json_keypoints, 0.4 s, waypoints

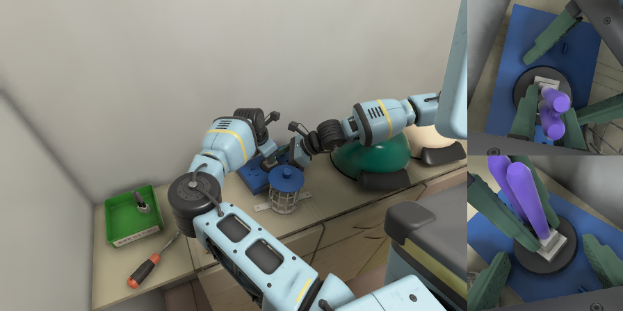R 577 95 54, 38 61 -69, 85 -53 0, 80. L 588 115 78, 7 -39 -92, -99 -16 0, 16. Base. Camera 56 400 690, 68 -20 -71, -34 -94 -6
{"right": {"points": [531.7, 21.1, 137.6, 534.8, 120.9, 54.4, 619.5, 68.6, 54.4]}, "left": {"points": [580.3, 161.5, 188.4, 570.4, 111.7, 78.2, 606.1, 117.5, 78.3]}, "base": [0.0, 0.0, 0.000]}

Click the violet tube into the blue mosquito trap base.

{"right": {"points": [531.6, 21.1, 135.0, 534.5, 120.6, 51.5, 619.2, 68.3, 51.4]}, "left": {"points": [581.8, 161.4, 187.5, 560.6, 110.3, 77.4, 616.2, 118.8, 77.1]}}
